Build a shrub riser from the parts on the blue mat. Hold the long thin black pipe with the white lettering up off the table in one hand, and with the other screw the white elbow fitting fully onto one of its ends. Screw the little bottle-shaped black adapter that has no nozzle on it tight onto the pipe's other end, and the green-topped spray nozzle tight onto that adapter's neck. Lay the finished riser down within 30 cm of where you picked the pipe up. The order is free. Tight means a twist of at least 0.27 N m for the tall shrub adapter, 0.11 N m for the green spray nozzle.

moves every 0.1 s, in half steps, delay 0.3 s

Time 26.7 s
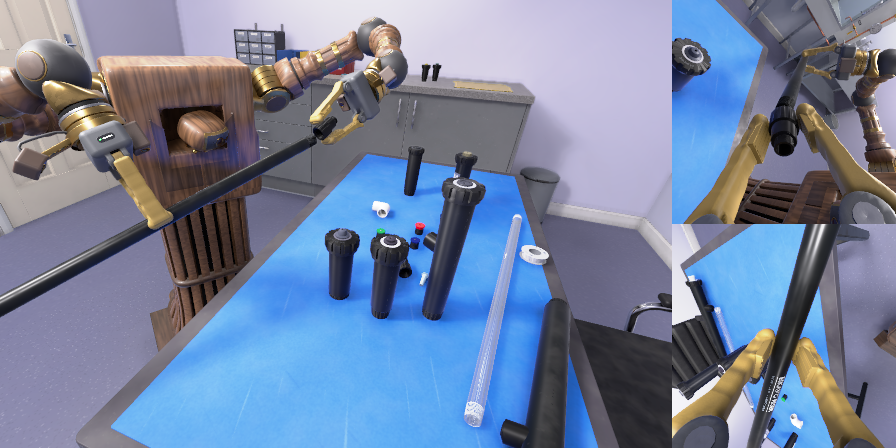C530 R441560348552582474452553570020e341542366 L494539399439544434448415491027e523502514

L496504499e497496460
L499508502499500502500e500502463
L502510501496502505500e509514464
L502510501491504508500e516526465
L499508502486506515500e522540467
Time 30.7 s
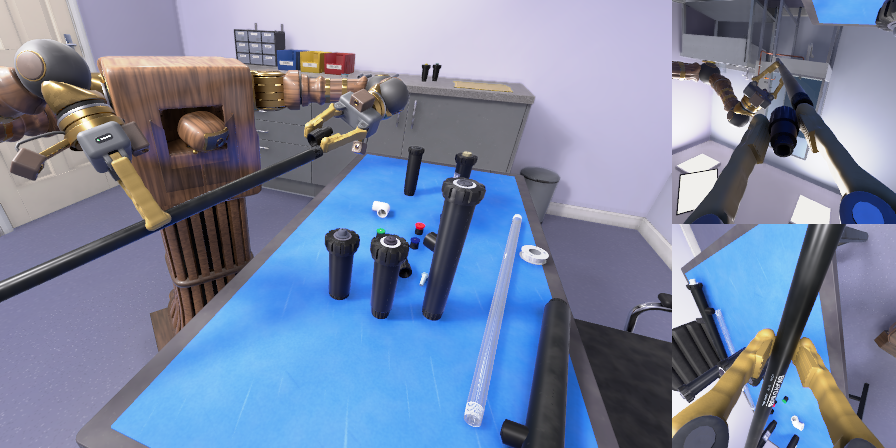C530 R441560347551582474452553571020e341542366 L491542396431524432572532438027e532536512

R501496508 L492498497394538399500e497542463
L492498497396538398500e497544458
L492498497395536400500
L492498497397536401500
L494496498407532411500
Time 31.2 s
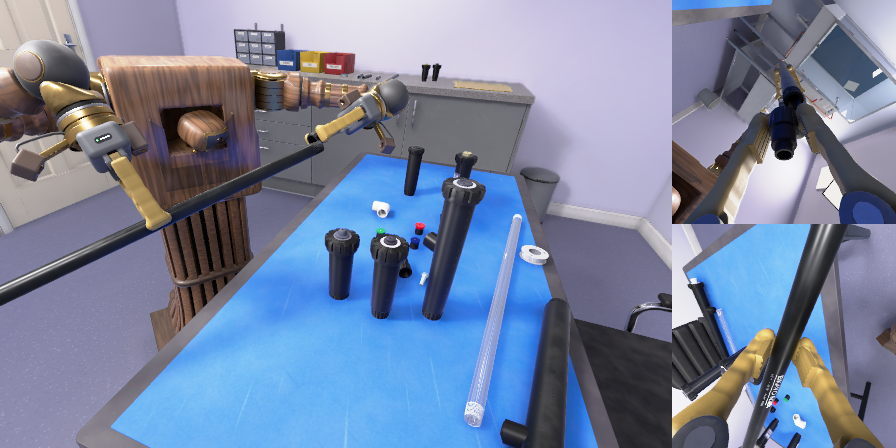C530 R441560347552581474453553571020e341542366 L491542396430523432536430438027e532543510

L493496500422528424500
L493498500440520443500
L493498500457514461500
L493500500475508477500
hold
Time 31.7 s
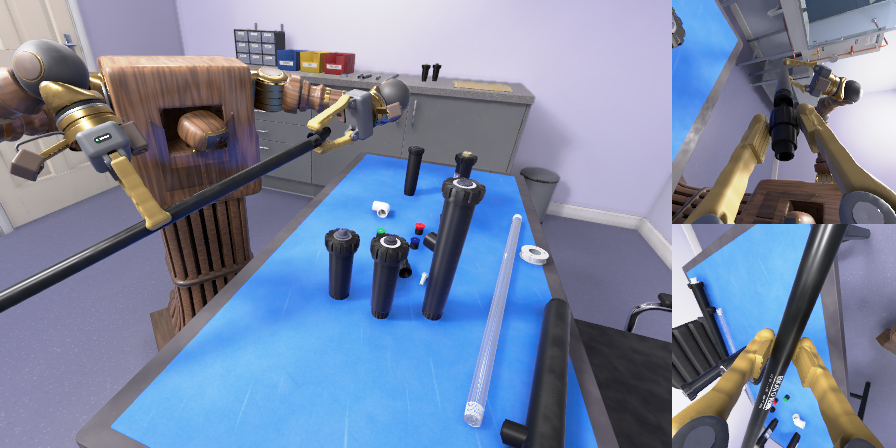C530 R441560347552581474453553571020e341542366 L491542396429523433477403491027e532548508

hold
hold
hold
L493498500498502499517
hold
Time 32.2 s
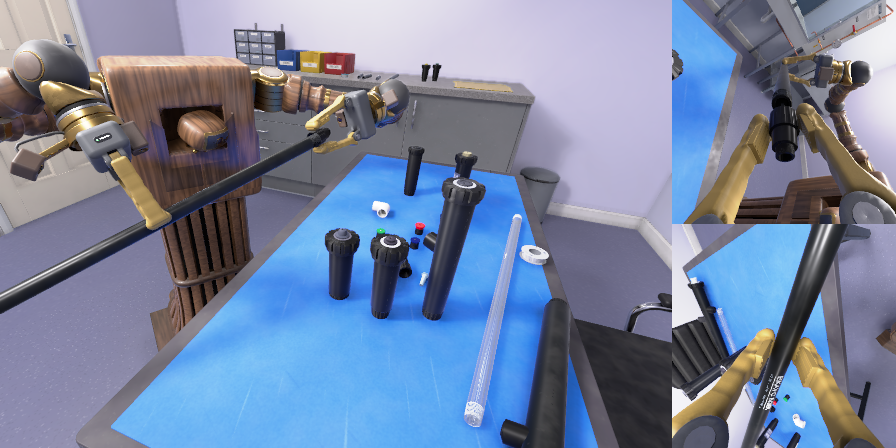C530 R441560347552581474453553571020e341542366 L491542396430523433467406502027e532549508

hold
L497496500500500500500
L498496503510496507500
L497498500523492522500e498508476
L496498502545484543500
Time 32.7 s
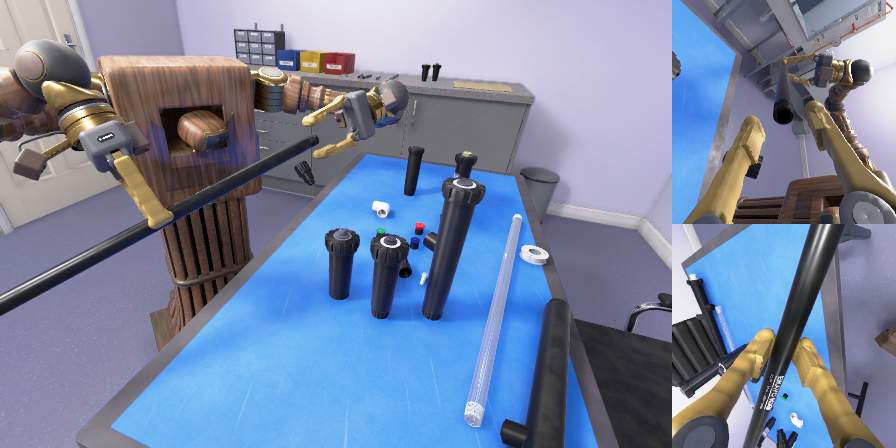C530 R441560348552581474452553569020e341542366 L491542395429523433467406503044e532549508

L496498502568478566500
L496498502586472582500
L497498500595468590500
L497498500598468593500
L497498500600468594500e501480476
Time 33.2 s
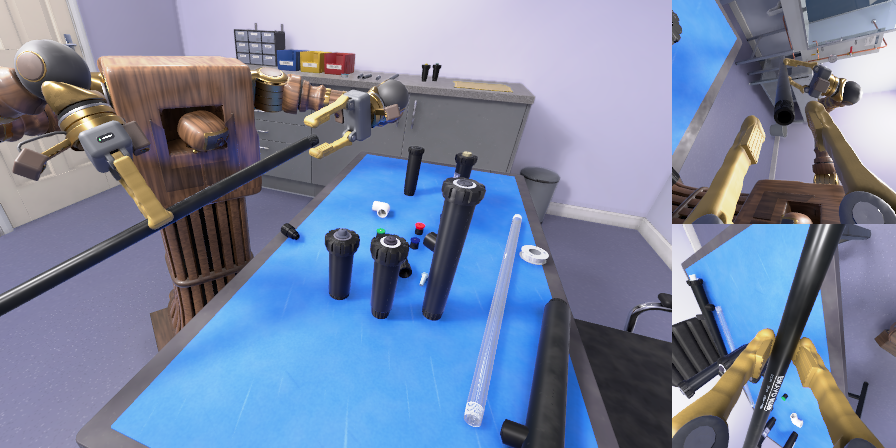C530 R441560348552581474452553570020e341542366 L490542395429523433492403475044e532548508

L497498500601468595500
L496500502601466595500
L494498501601466595500
L494498501600466594500
L496498499600468594500e499478474
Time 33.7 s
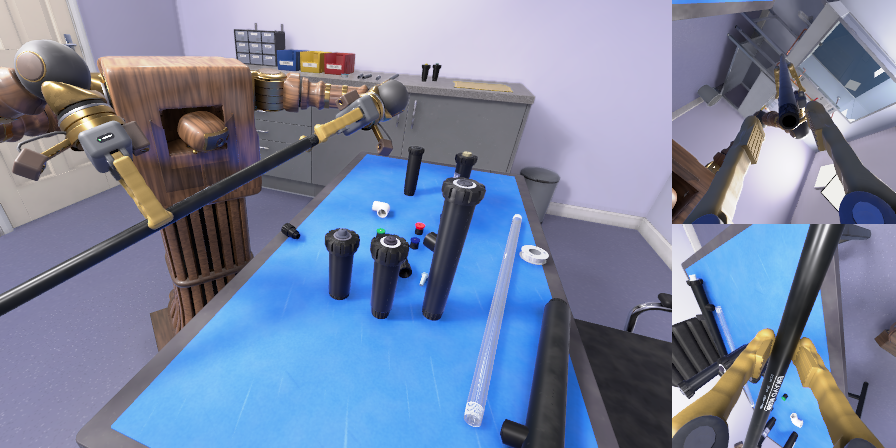C530 R441560348552581474452553570020e341542366 L490542395429523434553456428044e532542508

L497500500600466594500
L497500500600466597500
L496500502600466597500
L496498502600468597500
L496498502600468594500e497476473
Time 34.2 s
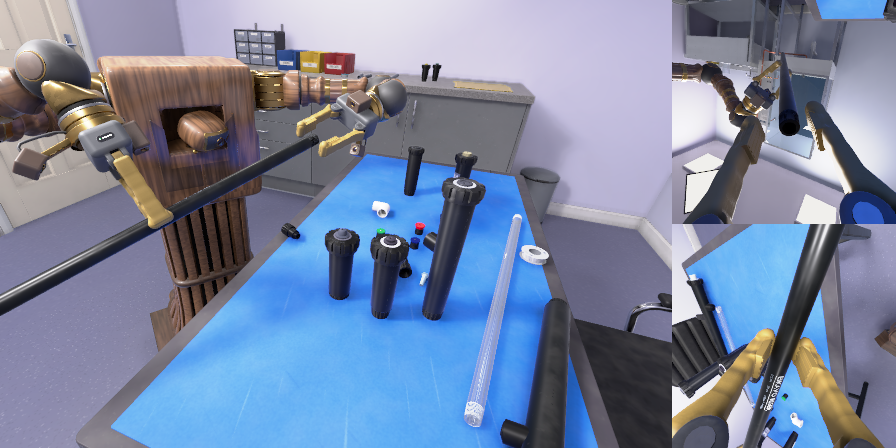C530 R441560348552581474452553570020e341542366 L489542394429523433568548444044e532536509

L496498499600468594500
L496498499600468594500
L496500499601468595500
L494498501601468595500
L496498502601466595500
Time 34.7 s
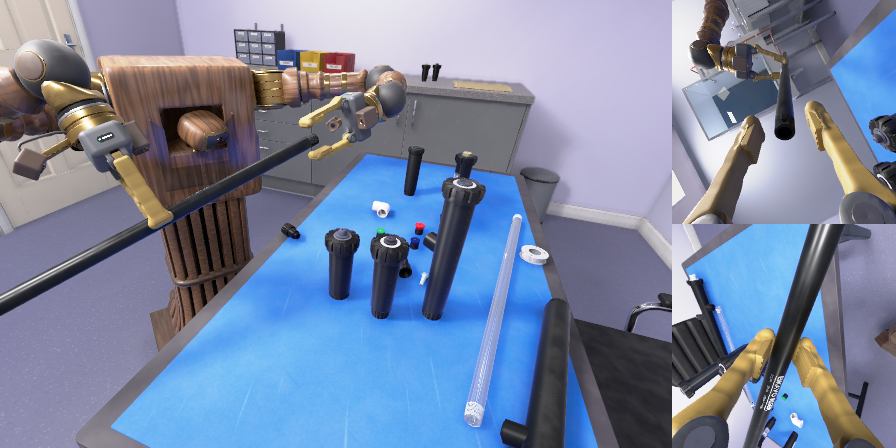C530 R441560348552581474452553570020e341542366 L489542394429523433515597518044e532528509

L496498502600466594500e494474468
L496500502600466594500
L494500501600468594500
L494498501601468595500
L497498500601468595500
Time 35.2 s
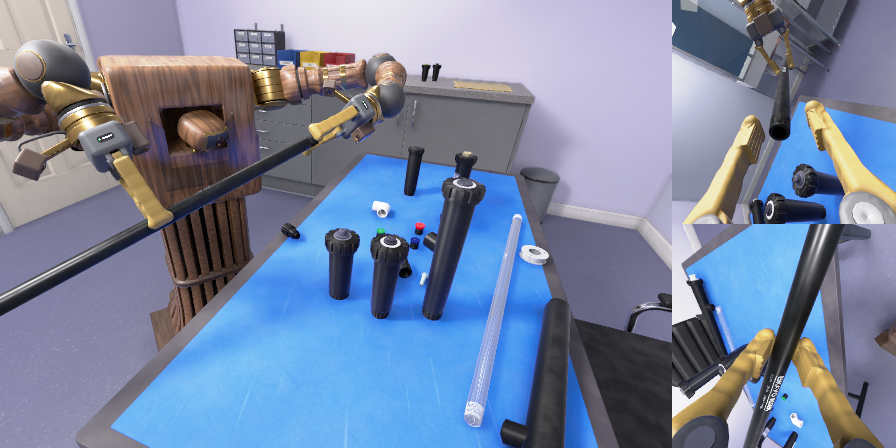C530 R441560348552581474452553570020e341542366 L488542393429523433450551570044e531521508

L497498500600466594500
L497498500600466594500
L496498502600466594500e486466462
L496498502600466594500
L496500502592470588500
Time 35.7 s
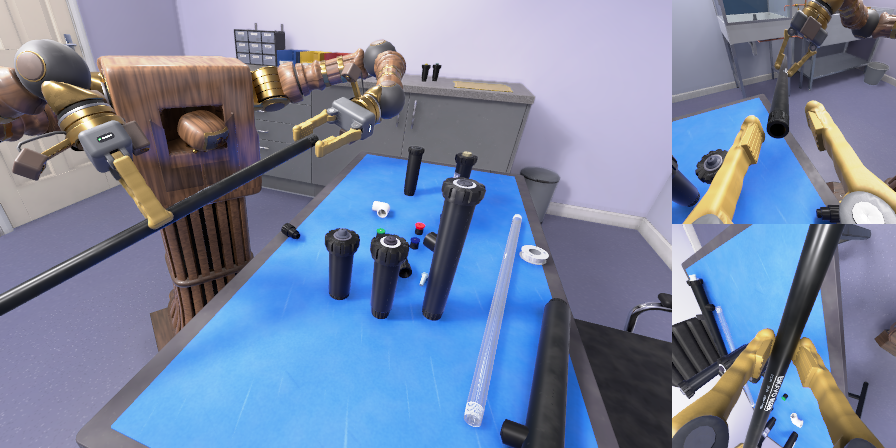C530 R441560348552581474452553570020e341542366 L488543393429523433431458559044e528513506

L496500502578474573500
L497500500555482551500
L499498502531490528500
hold
hold
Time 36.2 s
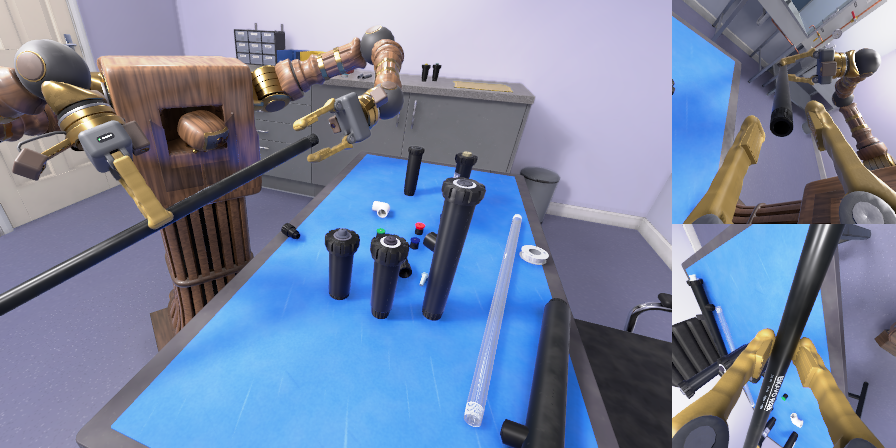C530 R441560348552581474452553570020e341542366 L487543392429523433465407505044e525505504

hold
hold
R491498496 L501498508
R480500487 L505496514500502500500
R463504470 L505500526497510500500
R446508455 L501506538494522501500
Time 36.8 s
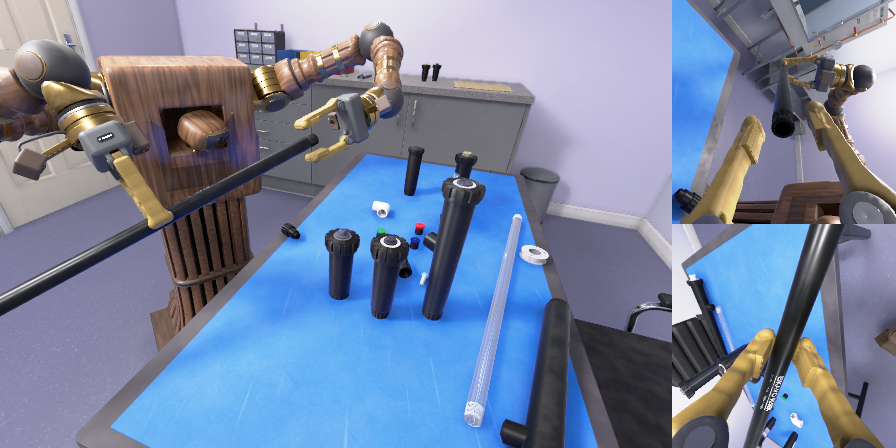C530 R441560348552581474452553570020e341542366 L487543392429523434470405499044e525504504

R436510445e465516507 L491520553488544499500
R433510443e467518508 L480534565482564497500
R443508453 L469548569474582495500
R458504466499502502500 L462556569465594494500
R475502484 L463562560456598492500
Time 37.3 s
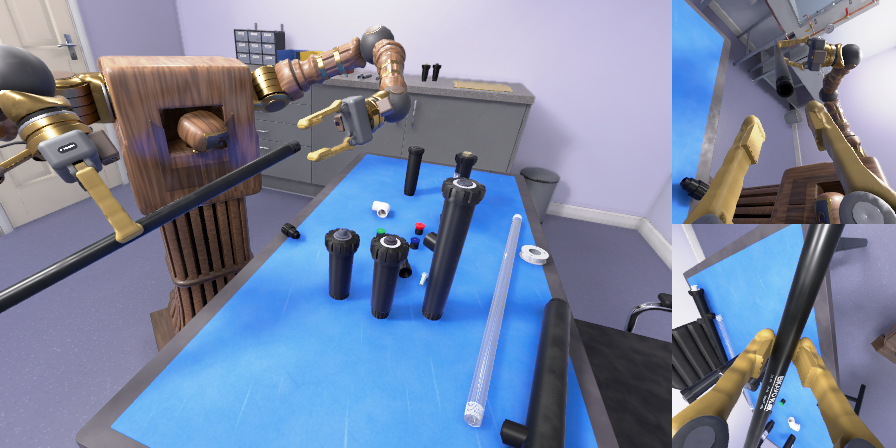C530 R432562339553581475452553570020e332543367 L487545400417521447470405510044e526508503

L469564552448598489500
L476564539441594489500
L483564530436592490500e456574358
L488562519433588490500
L494562511428584489500
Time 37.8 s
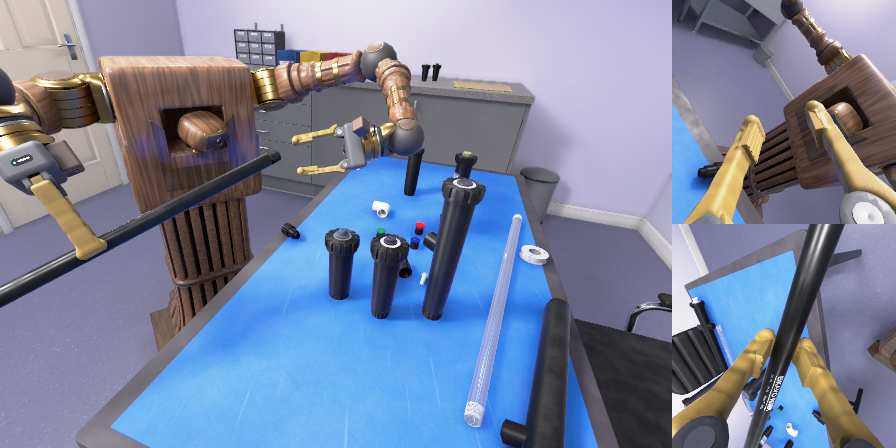C530 R426563334552581474452553570020e328544369 L481556410402519497482414549044e525515486

L498562503427582488500
L501562498424580488500
L505560494424578486500
L507562490423578483500
L506562489422576477500
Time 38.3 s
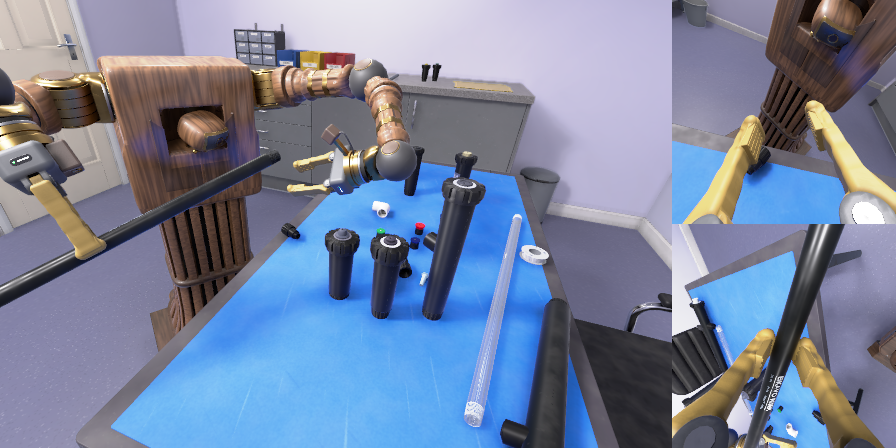C530 R426562334552581474452553570020e328544369 L480569412416537540518449584044e518523466

L502566491422572474500e478488479
L496564495430562473500e492490494
L494560501441550476500
L492548504457534481500
L491534506471522486500
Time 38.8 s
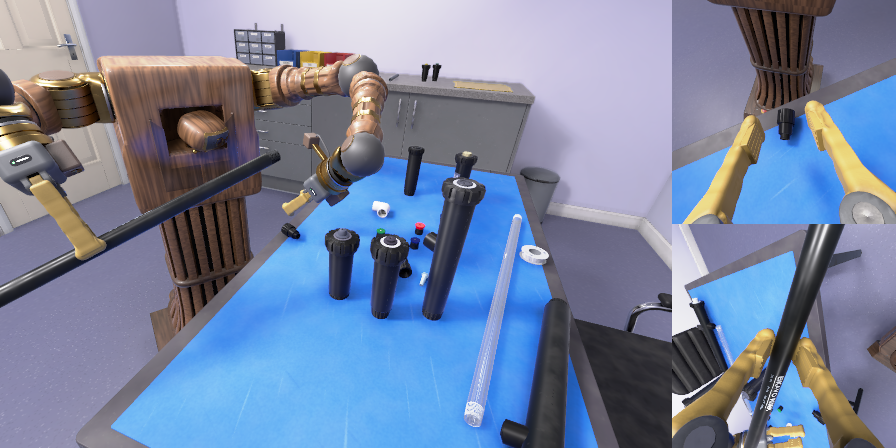C530 R426563334552581474452553570020e328544369 L481584409452574547562492578044e511520459

L492520507
L495510506492504497500
hold
hold
hold
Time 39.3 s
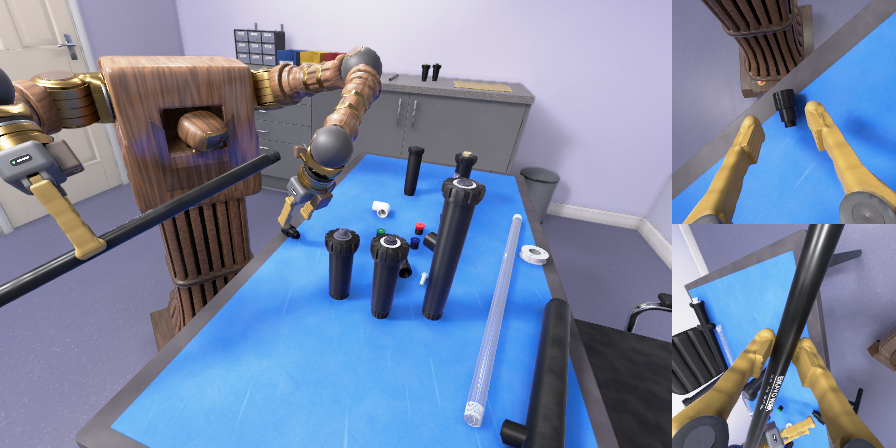C530 R426562334552581474452553570020e328544369 L480591410466587537574500567044e513517462

L495506506
L493514512
L488530519501498498500
L482542524
L479548525
L481544523
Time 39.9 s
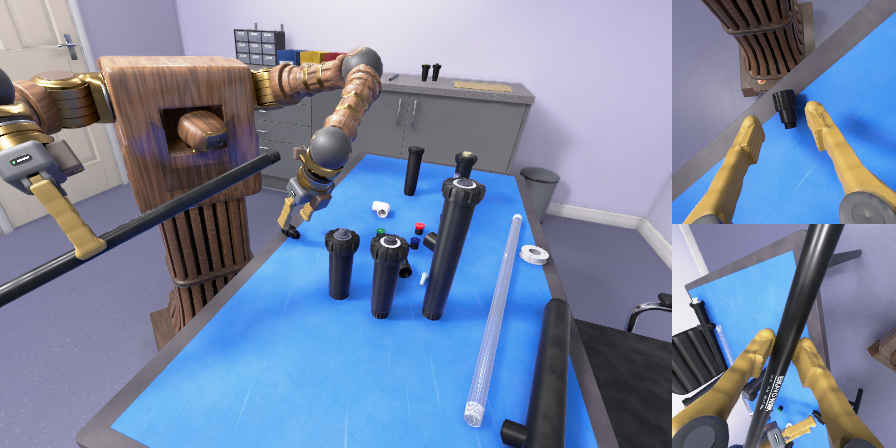C530 R426562334552581474452553570020e328544369 L480592410466587537574501567044e513517462

L487534518
L490520513
L494510508
hold
hold
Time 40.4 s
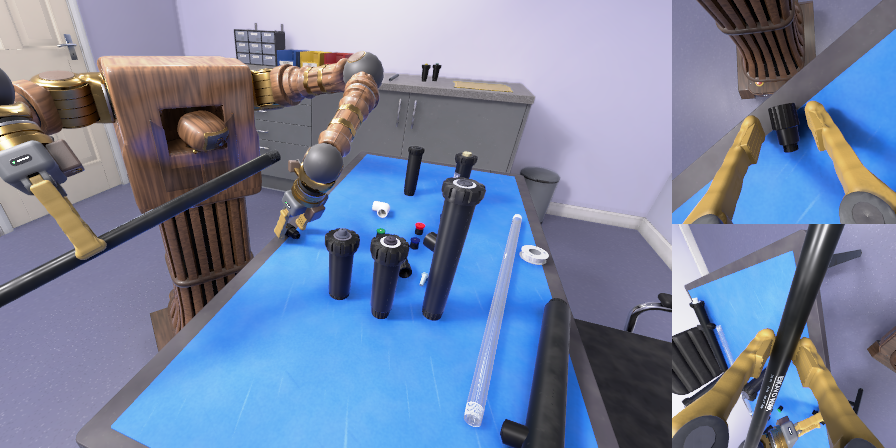C530 R426563334552581474452553570020e328544369 L476601414466587537574500568044e514520462

hold
L498498503500500500460
L498498503500500500460
L498498503500500500462
hold
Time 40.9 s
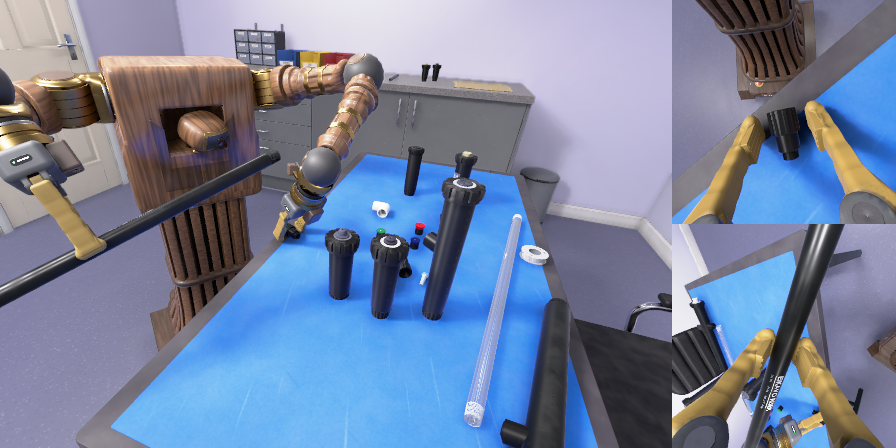C530 R426562334552581474452553570020e328544369 L476602415466587537573500568043e514520462

hold
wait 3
L502492501
L505484496498498499500e495518486
L510466490500494497500
L515450484498488496500
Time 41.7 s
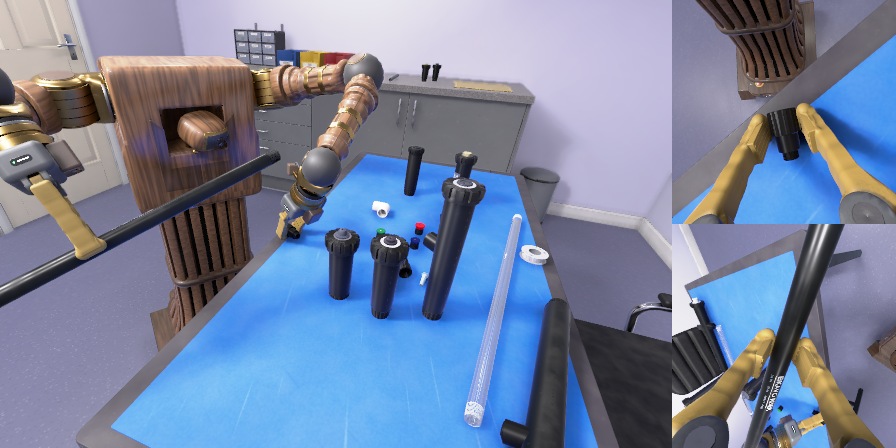C530 R426562334552581474452553570020e328544369 L476602415466587537573500568027e514520462

L519426477499472492500
L521406471500454487500
L523386465499430482500e491446516
L523374459501414478500e487440520
L524368458501400478500e483436522
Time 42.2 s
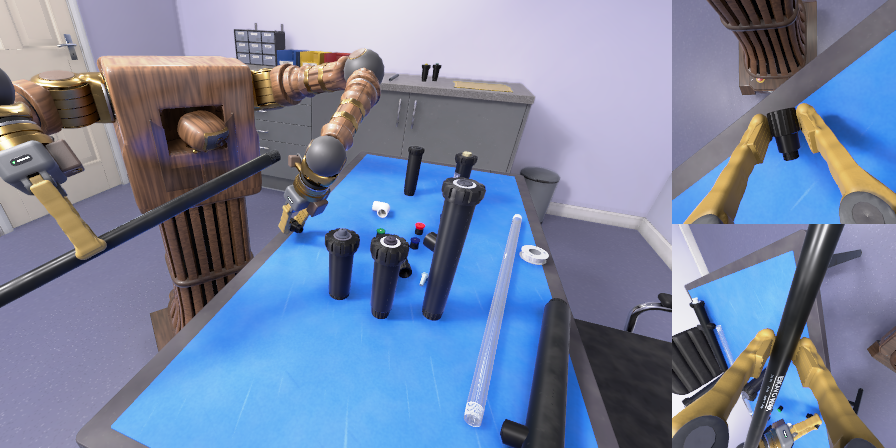C530 R426563334552581474452553570020e328544369 L478595412466587534569499572027e514517463

L525366456503396480500e476434519
L525364456503392482500e468434516
L523364455504392485500e461436509
L521370455502394487500e454442498
L516378455503398490500e448448489
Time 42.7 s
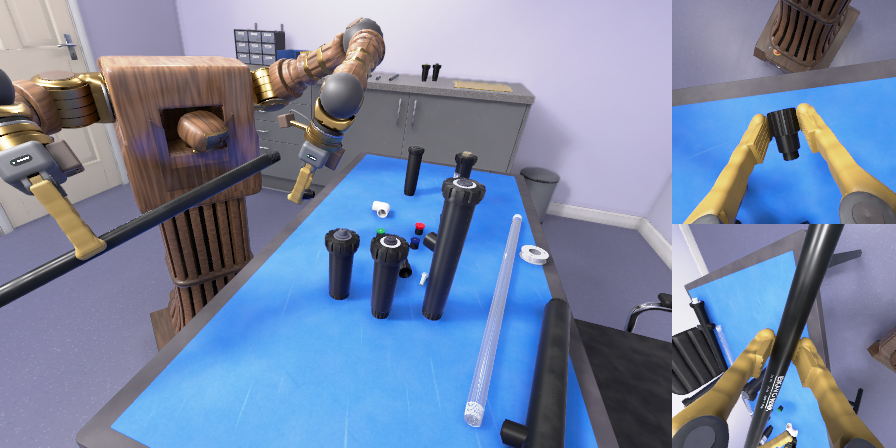C530 R426563334552581474452553570020e328544369 L483571403464592514518492598027e512502472

L505398456502414491500e449462475
L495422459502432494500
L486452465500456497500
L483476475500474500500
L488492486
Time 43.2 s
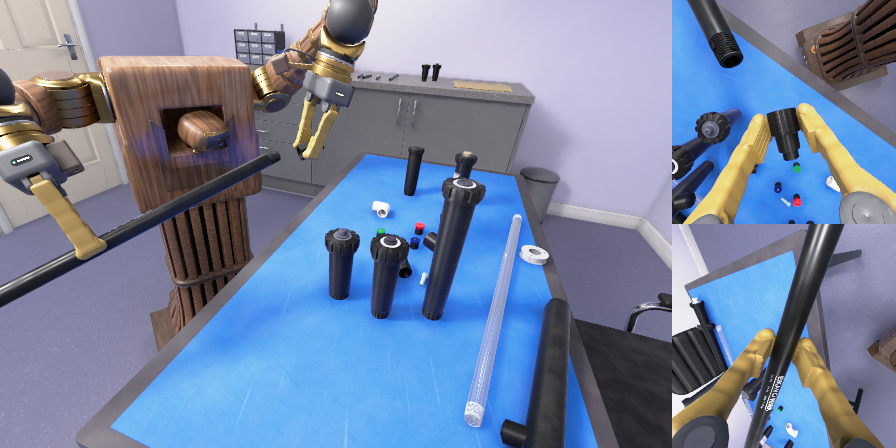C530 R426563334552581474452553570020e328544369 L487546394471595492448491585027e504487477

L491498496500496500500
hold
hold
hold
L492504501498492499500
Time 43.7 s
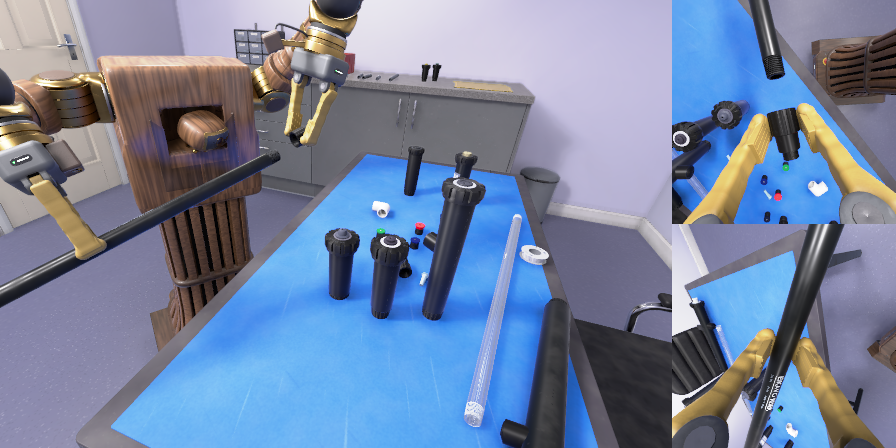C530 R426563334552581474452553570020e328544369 L485540388474596487432491573027e499483475

L486508499497484498500
L475516494495472494500
L470520490493466492500
L470518490493466492500
L473516493495472494500
L479510495497482498500
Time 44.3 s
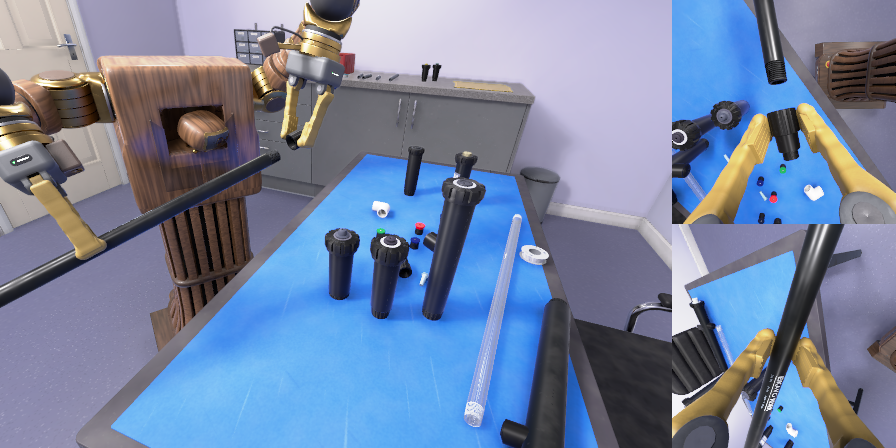C530 R426563334552582474452553570020e328544369 L483541387476596484427493568027e497482475

L484506495
L488502493
L491500496
L496500495
L501500496
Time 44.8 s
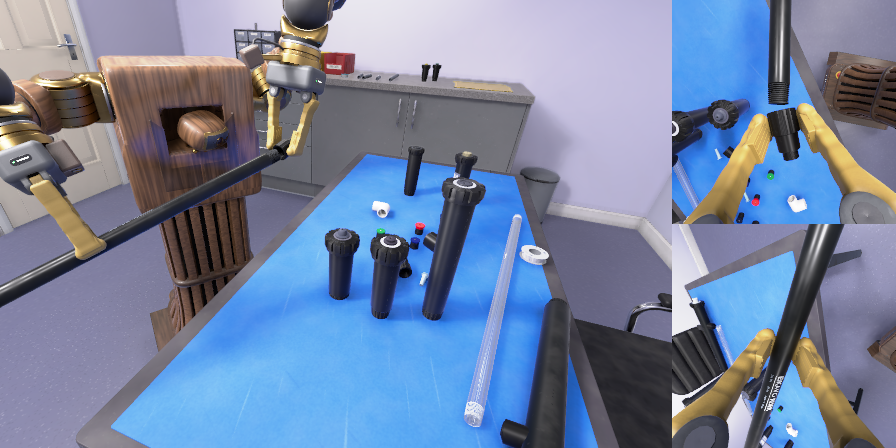C530 R426562334552581474452553570020e328544369 L479545385483596478416498554027e492478475

L505500494500506500500
L505500494502512501500
L504500495502520504500e522548454
L501500498502528507500
R499498504498496499500 L498500499502530507500
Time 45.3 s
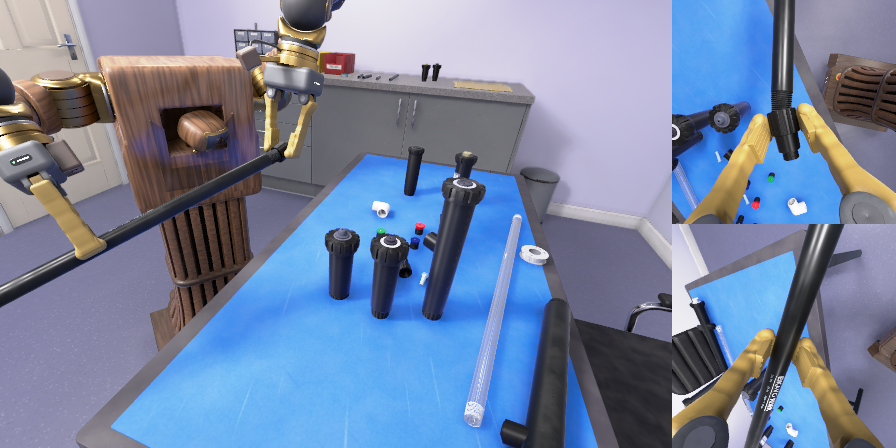C530 R426563334552582474452553570020e328544369 L478545383483596478416498555027e492479473

L493500500502530507500
L488502499502524504500
R498496503500496500500 L484502498502516504500
hold
L489500502
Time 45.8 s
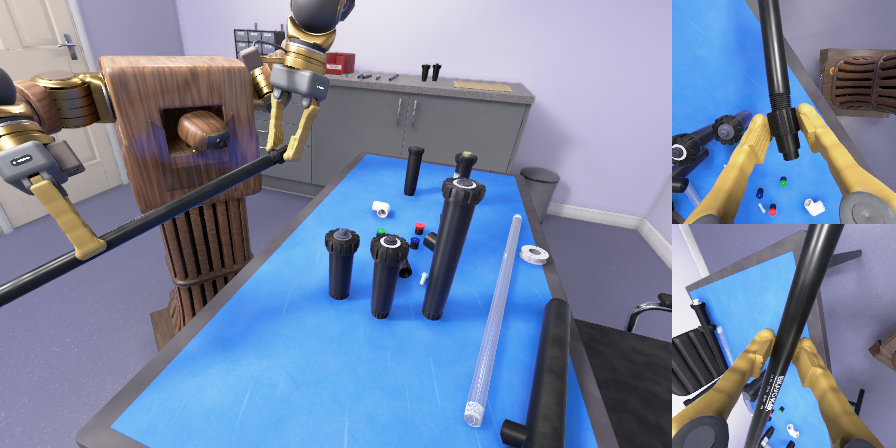C530 R426563334552581473453553570020e328544369 L479545382476596483427493568027e495484470

hold
hold
R502496507
hold
L496500502497502498500
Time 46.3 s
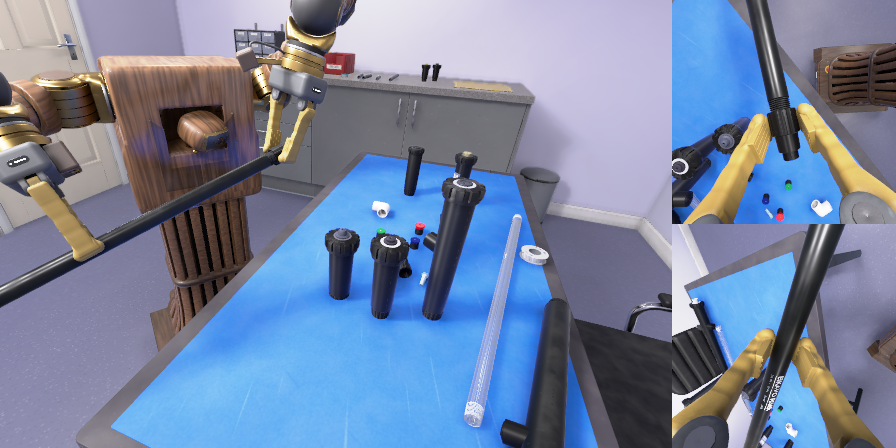C530 R426563334552582474452553570020e327544369 L477546381473595486432491572027e495485468

L496498502490504493500
L496500502482506484500
L495498504472510474500
L494498501459512465500e489476524
L494498501451516456500
L496498499444518448500
L496496499441518446500
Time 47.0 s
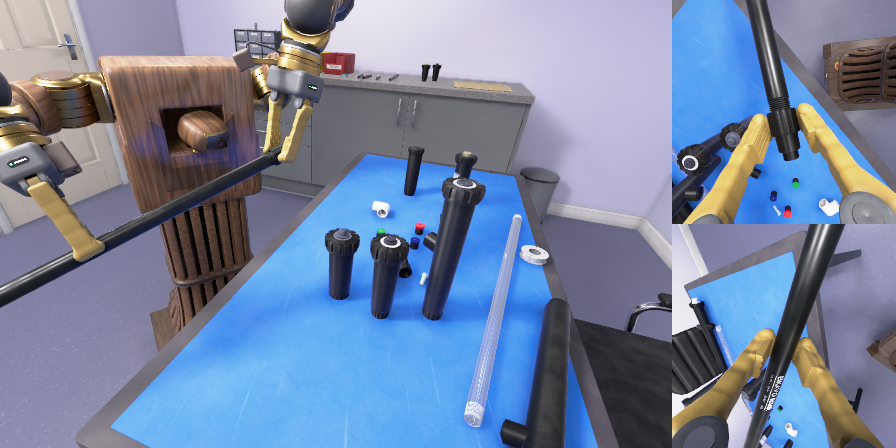C530 R426563334552582474451553570020e327544369 L477546381482596477434505575027e494480473

L494496501442518447500e410442520
L490496503447518453500
L489498504459516462500e352458485
L489498504472512474500e358478469
L494496505482508484500
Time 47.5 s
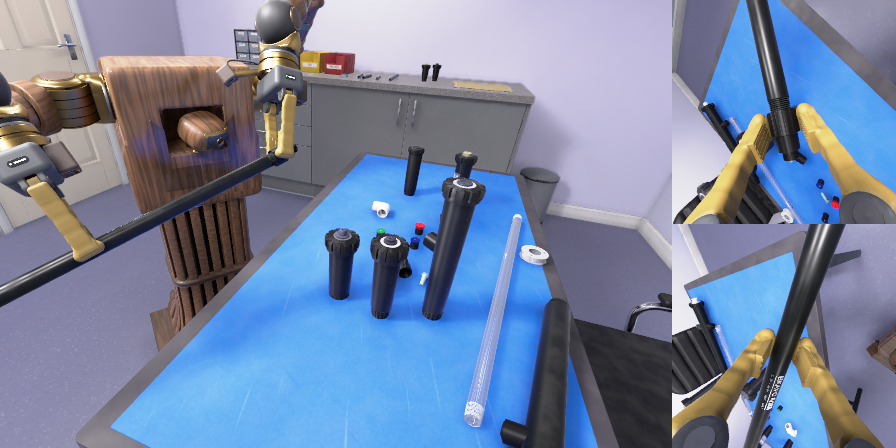C530 R426563334552582474451553570020e328544369 L478546381509582443453554570027e478467484

L498496506
L502496507
L501496508
hold
hold
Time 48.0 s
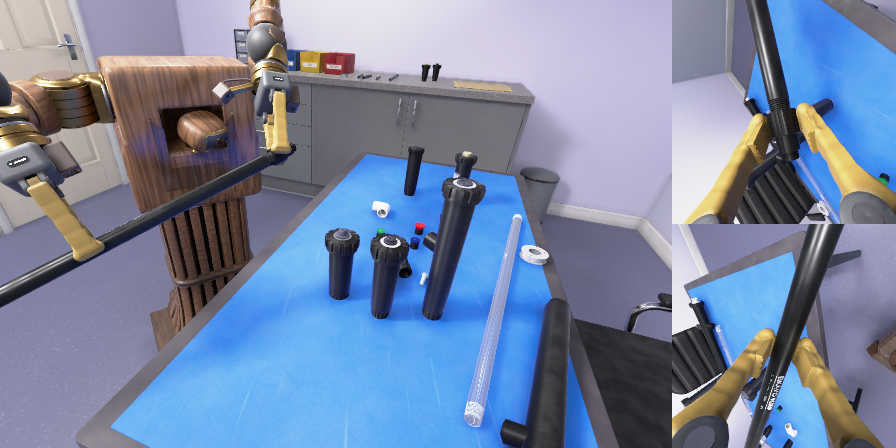C530 R426563334552582474451553570020e328544369 L477546381516569430466571562027e455462484

hold
hold
L501498506
L501498508
L503498510
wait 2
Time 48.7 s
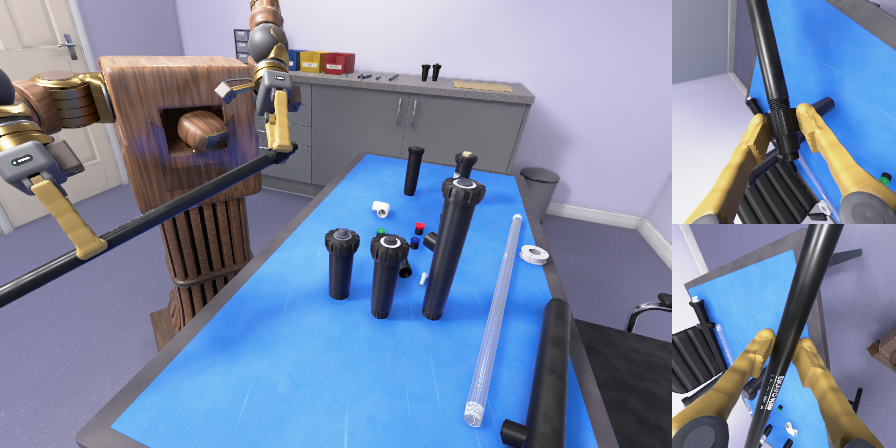C530 R427563335552581474451553569020e328544369 L478545382516569429467571562027e455462484

L501498506
hold
hold
L499500504
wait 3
L499500504500500500525
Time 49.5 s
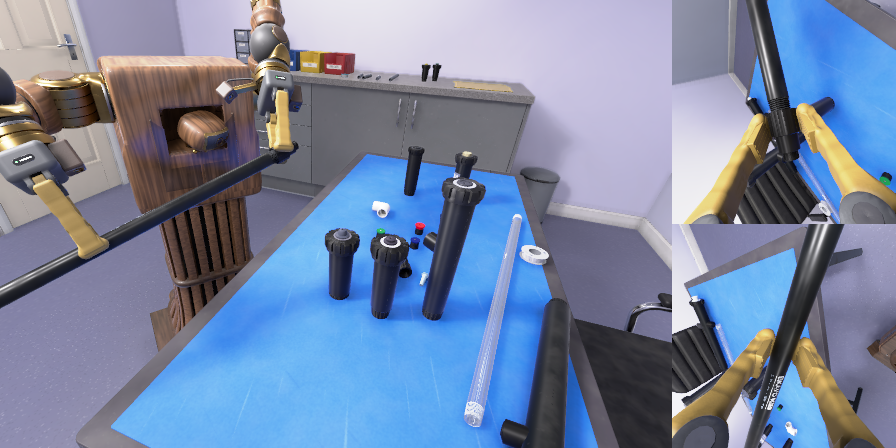C530 R427562335552581474451553569020e328544368 L478545382516569429467571562027e455462485

hold
hold
hold
hold
hold
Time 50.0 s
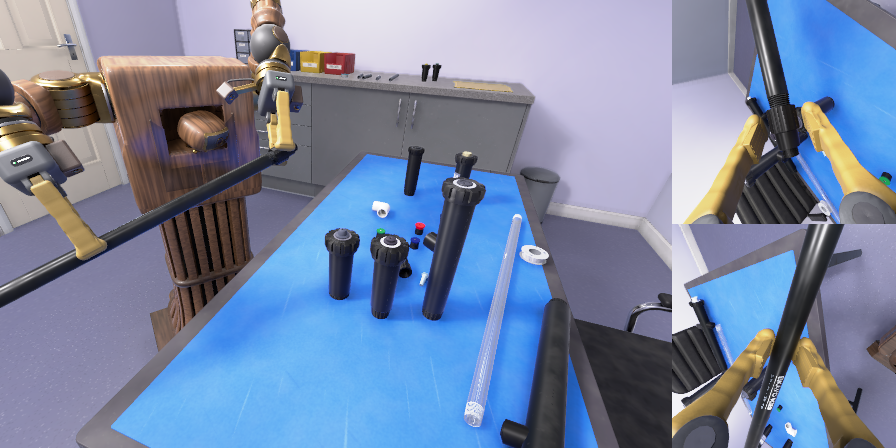C530 R426563334552581474451553569020e328544369 L478545382516569429466571562052e455462484

L495496506
L496490512
L494482518
L488472523500502503500
L475468521500506513500
L456464509501510533500e662530516
L449466495501516556500e725568505
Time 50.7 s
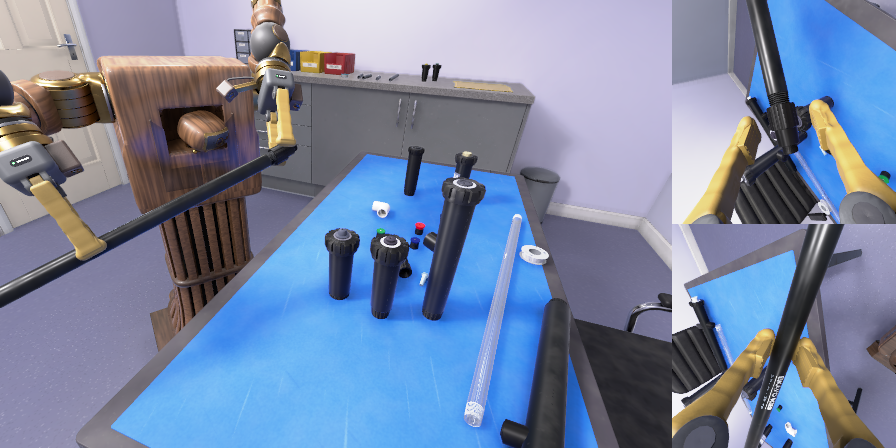C530 R426563334552581474451553569020e328544369 L478545383516569429466571562052e456461486

R499498502500502500500 L452466481499520582500
L473468480498522600500
L508476493495522614500
R499496504 L544488511493520617500
L573510529492516611500
